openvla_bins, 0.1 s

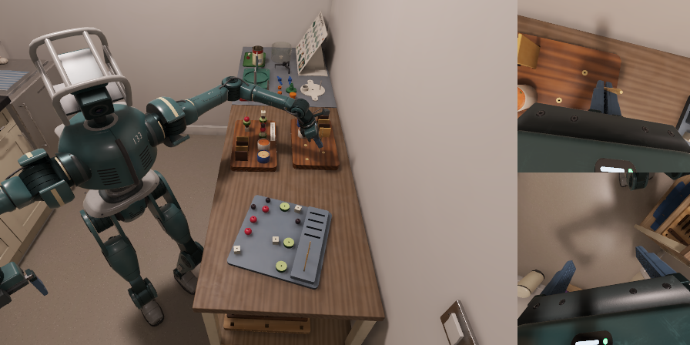R -584 324 778, 0 72 70, 72 -48 50, 110. L 268 -123 1417, 49 64 58, -6 70 -71, 3. Base. Camera 1011, 0 -72 -70

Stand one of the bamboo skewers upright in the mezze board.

128 128 128 128 128 128 255 129 127 139 128 128 128 1 128 128 128
